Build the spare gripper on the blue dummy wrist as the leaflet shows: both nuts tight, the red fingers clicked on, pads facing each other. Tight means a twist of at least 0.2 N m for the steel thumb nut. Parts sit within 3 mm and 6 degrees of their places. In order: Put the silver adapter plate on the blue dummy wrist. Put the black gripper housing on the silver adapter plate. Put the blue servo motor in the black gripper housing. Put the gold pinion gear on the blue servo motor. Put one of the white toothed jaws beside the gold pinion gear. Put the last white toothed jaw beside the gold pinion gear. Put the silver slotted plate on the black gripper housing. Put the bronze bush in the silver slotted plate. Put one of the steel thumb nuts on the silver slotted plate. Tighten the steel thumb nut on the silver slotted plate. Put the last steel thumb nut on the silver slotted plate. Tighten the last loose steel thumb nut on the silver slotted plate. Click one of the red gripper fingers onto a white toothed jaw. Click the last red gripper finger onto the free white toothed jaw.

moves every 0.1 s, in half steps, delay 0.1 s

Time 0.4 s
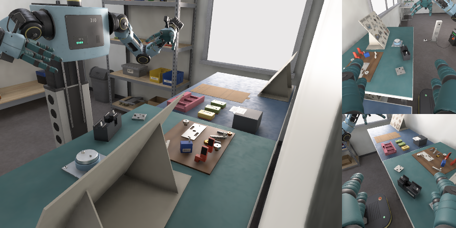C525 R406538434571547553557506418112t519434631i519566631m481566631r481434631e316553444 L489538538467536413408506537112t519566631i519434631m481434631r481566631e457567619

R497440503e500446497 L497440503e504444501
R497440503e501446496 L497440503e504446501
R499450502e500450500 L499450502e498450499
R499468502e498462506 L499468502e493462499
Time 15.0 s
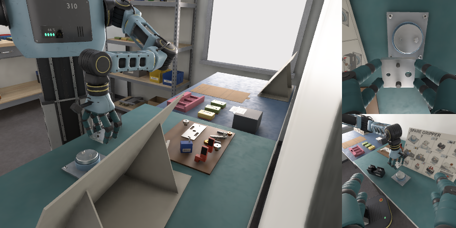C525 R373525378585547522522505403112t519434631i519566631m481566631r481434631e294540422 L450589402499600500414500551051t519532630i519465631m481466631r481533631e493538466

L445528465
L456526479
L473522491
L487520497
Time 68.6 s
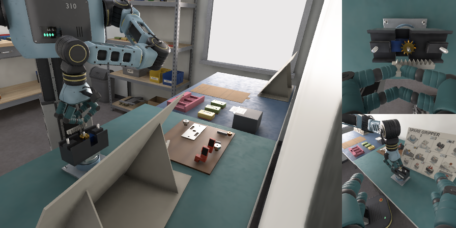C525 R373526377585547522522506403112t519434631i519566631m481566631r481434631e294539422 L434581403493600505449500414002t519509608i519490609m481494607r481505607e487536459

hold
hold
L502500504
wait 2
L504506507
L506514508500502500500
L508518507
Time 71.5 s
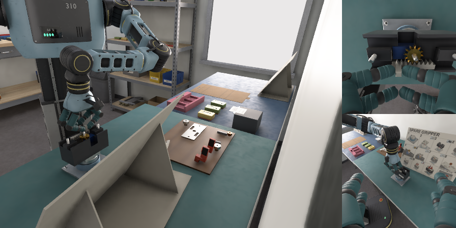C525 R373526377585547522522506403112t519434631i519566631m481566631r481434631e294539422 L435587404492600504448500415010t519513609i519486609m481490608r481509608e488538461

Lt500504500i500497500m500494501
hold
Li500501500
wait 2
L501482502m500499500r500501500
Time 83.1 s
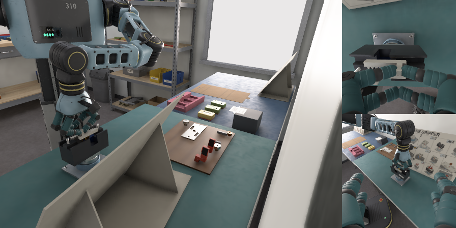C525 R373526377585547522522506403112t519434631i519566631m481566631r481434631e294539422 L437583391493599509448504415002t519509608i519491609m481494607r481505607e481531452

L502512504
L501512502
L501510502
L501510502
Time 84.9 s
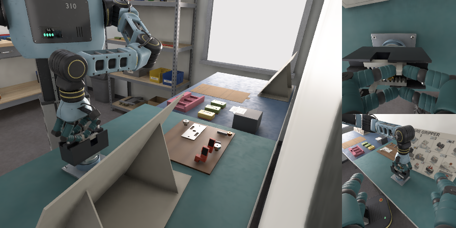C525 R373526377585547522522506403112t519434631i519566631m481566631r481434631e294539422 L437587391494599509448505415008t519512608i519488609m481492608r481508608e480533452

Lt500503501
hold
Lt500499500
hold
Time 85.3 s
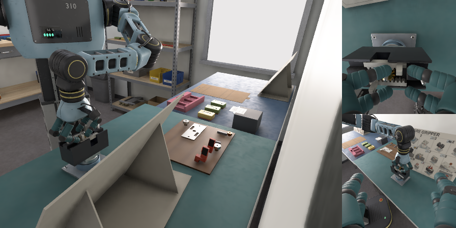C525 R373526377585547522522506403112t519434631i519566631m481566631r481434631e294539422 L437587391494599509448505415019t519518609i519482609m481483609r481517609e480533452

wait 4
L502498504
hold
hold
L502482504t500510503i500490503m500490503r500510503
L503466505498498501500t500515507i500485507m500484507r500516507
L517452516488490499500m500486507
L535448530476482496500
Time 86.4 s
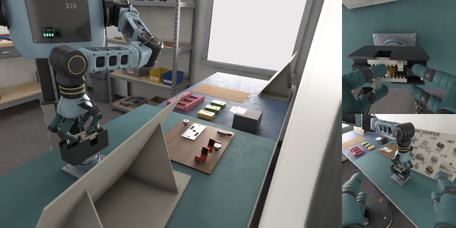C525 R373526377585547522522506403112t519434631i519566631m481566631r481434631e294539422 L438583391494599508448504414039t519528614i519473613m481473613r481527613e481532452

L567456550469466495500e585510576
L592468568469452495500
L611482581476442496500
L620490586483438497500
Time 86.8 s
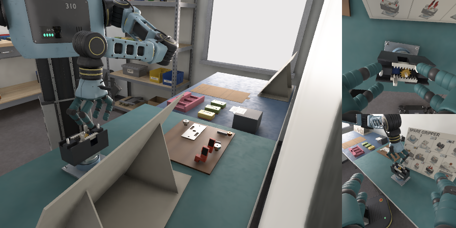C525 R373526377585547522522506403112t519434631i519566631m481566631r481434631e294540422 L450576399497599489468489406048t519532616i519468616m481468616r481532616e494533463

L623496586490436498500
L626502587496436500500
L626506587500434500500
L627510586501434502500
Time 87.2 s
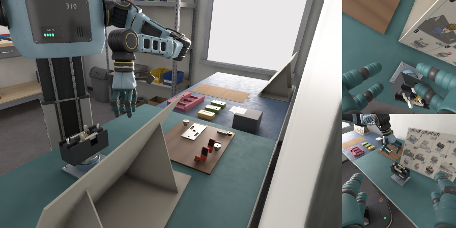C525 R373526377585547522522506403112t519434631i519566631m481566631r481434631e294540422 L471576413503598482505482402048t519532616i519468616m481468616r481532616e507533485

L626514587501434502500
L626518587503436501500
L625522586503436501500
L624526584504436503500
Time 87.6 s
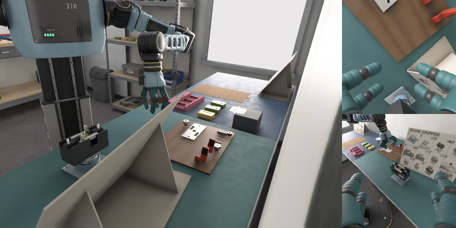C525 R373526377585547522522506403112t519434631i519566631m481566631r481434631e294540422 L493578428508598485542483411048t519532616i519468616m481468616r481532616e513528506

L621534583504438504500
L616542581505440506500
L605550573509446509500
L593554561510454511500
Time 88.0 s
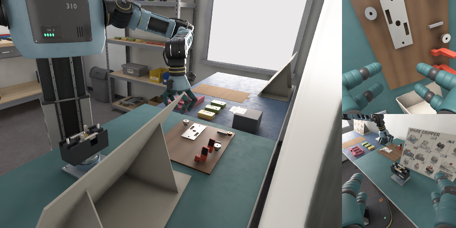C525 R373526377585547522522506403112t519434631i519566631m481566631r481434631e294540422 L516586443508599492575488435048t519532616i519468616m481468616r481532616e512521523

L572558547511464513500
L552560537511472513500
L531556523507482510500
L516546514505490506500
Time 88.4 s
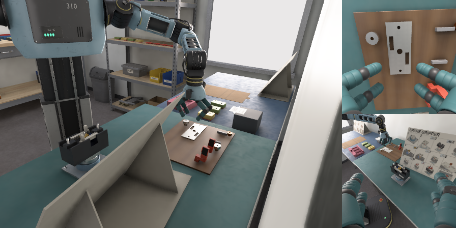C525 R373526377585547522522506403112t519434631i519566631m481566631r481434631e294539422 L526595449502600498586497449048t519532616i519468616m481468616r481532616e512522524

L506530508
hold
hold
hold
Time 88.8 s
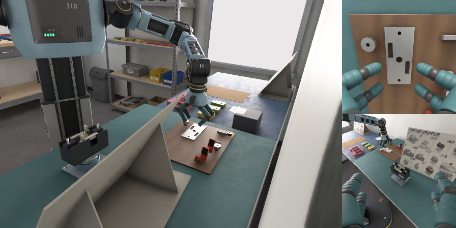C525 R373526377585547522522506403112t519434631i519566631m481566631r481434631e294540422 L528600451500600500587500451048t519532616i519468616m481468616r481532616e512524523

hold
hold
hold
L499498498
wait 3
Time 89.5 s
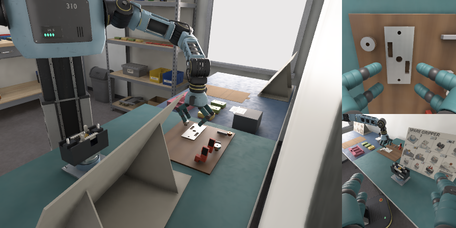C525 R373526377585547522522506403112t519434631i519566631m481566631r481434631e294539422 L528600450500600500587500451048t519532616i519468616m481468616r481532616e512525522

hold
L498514501
L498530501
L498542501
L498544501
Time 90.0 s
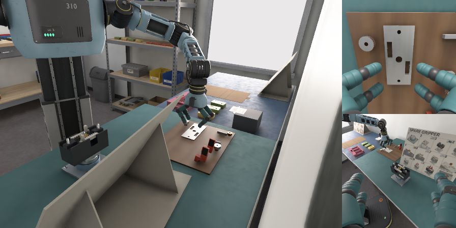C525 R373526377585547522522506403112t519434631i519566631m481566631r481434631e294540422 L528603450500600500587500451048t519532616i519468616m481468616r481532616e511526521

L497540499
L498536501
L498530501
L499524503
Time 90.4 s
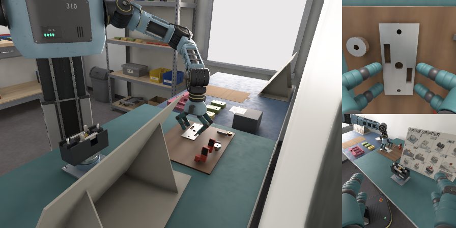C525 R373526377585547522522506403112t519434631i519566631m481566631r481434631e294539422 L528609450500600500587500451048t519532616i519468616m481468616r481532616e511529520

L499516503
hold
hold
hold
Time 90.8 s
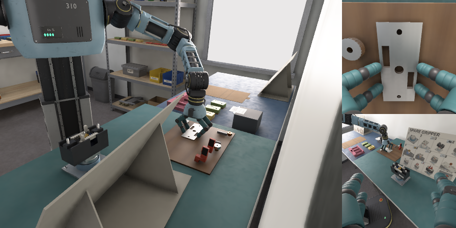C525 R373526377585547522522506403112t519434631i519566631m481566631r481434631e294539422 L527612450500600500587500451049t519533616i519467616m481467616r481532616e510530519

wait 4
Li500499501r500501501
Lt500501500
hold
hold
Lt500499500i500502500m500502500r500498500
Lt500496498i500507498m500507498r500493498
hold
Lt500496499
Lm500505499
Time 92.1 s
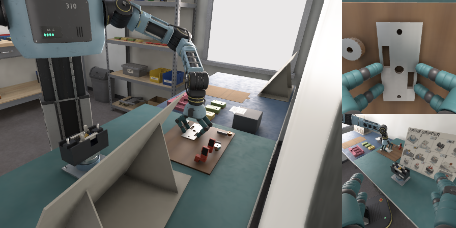C525 R373526377585547522522506403112t519434631i519566631m481566631r481434631e294539422 L527612450500600500587500451044t519531615i519470615m481469615r481531615e510530519

L501510502t500496499i500505498m500506498r500494498
Lt500496498i500506498m500506498r500494498
Lt500496498i500507497m500506497r500493497
Lt500496498m500507497
Lt500495498i500508497m500508497r500492497
L499510503t500494498i500509497m500509497r500491497
Li500510497m500510497r500490497
Lt500493498i500511496m500511496r500489496
hold
Lt500492497i500513495m500513495r500487495
hold
Lt500491496i500514494m500514494r500486494
hold
Lt500490496i500516493m500516493r500484493
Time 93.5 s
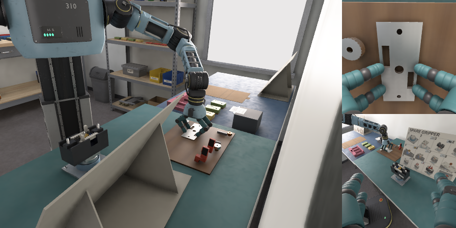C525 R373526377585547522522506403112t519434631i519566631m481566631r481434631e294539422 L527612450500600500587500451040t519528613i519472613m481472613r481528614e510530519

hold
Lt500489495i500518492m500517492r500483492
hold
Lt500488495i500519491m500519491r500481491
hold
Lt500487494i500520490m500520490r500480490
Lt500486493i500521489m500521489r500479489
hold
Lt500485493i500523488m500522488r500477488
hold
Lt500484492i500524487m500524487r500476487
hold
Li500525486m500525486r500475486
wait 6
L499494503
L498476501
L494448496499500498500
L487422491498500496500
L468406480495500494500
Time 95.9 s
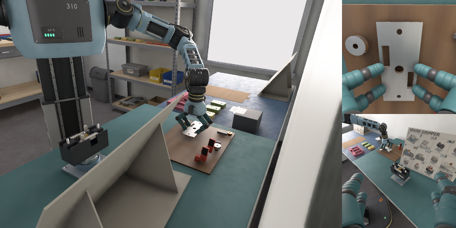C525 R374526377585547522522506403112t519434631i519566631m481566631r481434631e294539421 L527607449501600499587499451040t519528613i519472614m481472614r481528614e511528520

L447398466491500491500
L426402450491502491500
L411412437490502494500
L399426427491502495500e507512447
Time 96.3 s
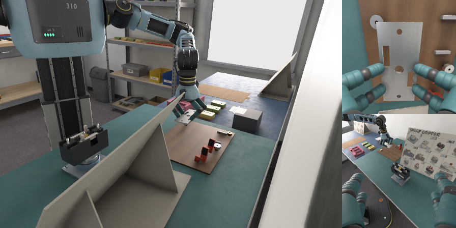C525 R373525377585547522522506403112t519434631i519566631m481566631r481434631e294539422 L518590443506600495587492451040t519528613i519472614m481472614r481528614e512524522

L391436420490502498500
L388448417
L385456416495502503500
L384466414496502504500
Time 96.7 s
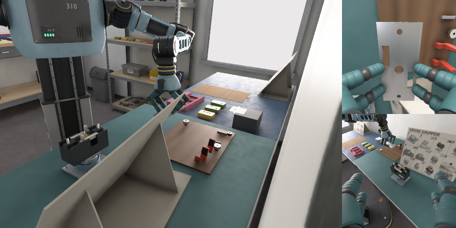C525 R373526377585547522522506403112t519434631i519566631m481566631r481434631e294540422 L497579427507599490586489451040t519528613i519472614m481472614r481528614e512529507

L383472413496502506500
L384478414499502507500
L386484418501502506500
L393488423504502504500
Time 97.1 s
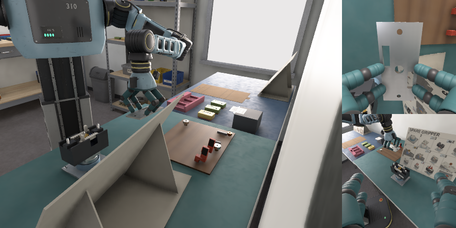C525 R373526377585547522522506403112t519434631i519566631m481566631r481434631e294540422 L479575413504599489586491450040t519528613i519472614m481472614r481528614e509534491

L401492431507502505500
L416498439509502505500
L430502450511502504500
L445506460511500504500
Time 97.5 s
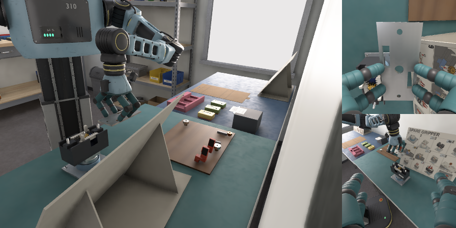C525 R373526377585547522522506403112t519434631i519566631m481566631r481434631e294540422 L462575401501600494586496449040t519528613i519472614m481472614r481528614e499535472

L460508473510500502500e467488452
L477506485505500502500e481488471
Le494490487
hold
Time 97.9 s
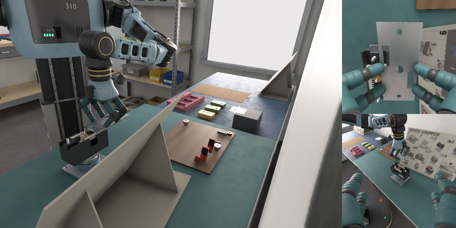C525 R373526377585547522522506403112t519434631i519566631m481566631r481434631e294540422 L456576396500600500586500449040t519528613i519472614m481472614r481528614e493534462

hold
hold
L499498503
L487500500
L463504494
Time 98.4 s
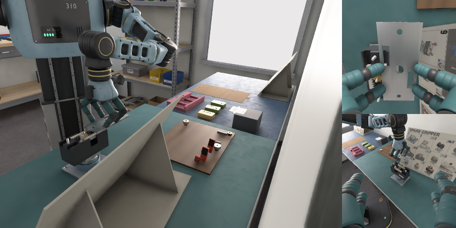C525 R373526377585547522522506403112t519434631i519566631m481566631r481434631e294540422 L456576396500600500586500448040t519528613i519472614m481472614r481528614e493534462

L443510488
L430512485
L432512484
L440512487
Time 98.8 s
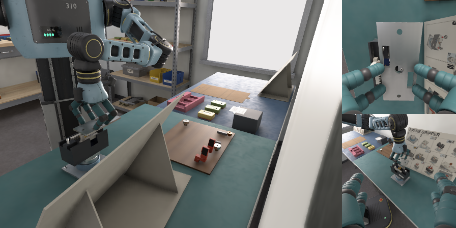C525 R373526377585547522522506403112t519434631i519566631m481566631r481434631e294539422 L447578394500600500586500448040t519528613i519472614m481472614r481528614e488534458

L456512493
L475512499
L490512503
L497512504
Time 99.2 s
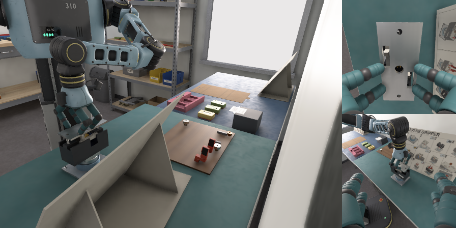C525 R373526377585547522522506403112t519434631i519566631m481566631r481434631e294539422 L439580392500600500586500449040t519528613i519472614m481472614r481528614e483535454

L499514503
L501514502
L501512502
L501512502
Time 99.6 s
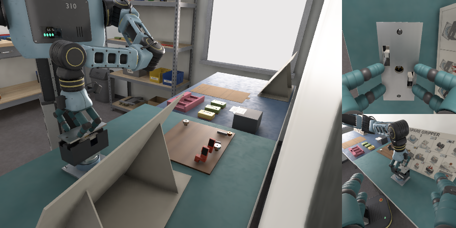C525 R373526377585547522522506403112t519434631i519566631m481566631r481434631e294539422 L438583392500600500586500448040t519528613i519472614m481472614r481528614e482536455

L502512504500498500500
L500512504
L500510504i500525484m500525484
hold
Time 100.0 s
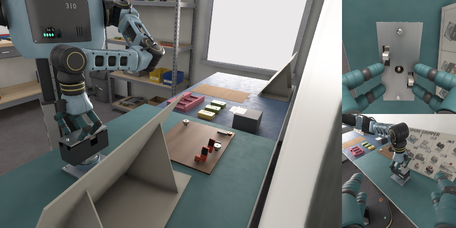C525 R373526377585547522522506403112t519434631i519566631m481566631r481434631e294539422 L439585392500600500586500449040t519528613i519472614m481472614r481528614e482537455

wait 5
L502500504
hold
hold
Lt500491497i500514494m500514494r500486495
L500498504t500500499i500500499m500500501r500500501
L500496504t500504503i500496503m500496503r500504503
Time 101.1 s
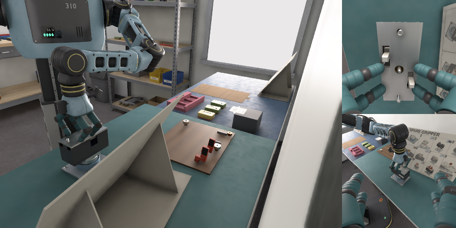C525 R373526377585547522522506403112t519434631i519566631m481566631r481434631e294539422 L439586392500600500586500449040t519528613i519472614m481472614r481528614e482537455

hold
L501494502
L501492502
L501488502
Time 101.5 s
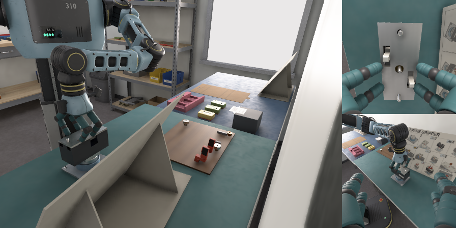C525 R373526377585547522522506403112t519434631i519566631m481566631r481434631e294539422 L439585392500600500586500449048t519532616i519468616m481469616r481532616e482537455

L499484503t500501500i500499500m500499500r500501500
L500482504r500501500
L502482504i500499500m500498500
L502486504i500499500r500501500
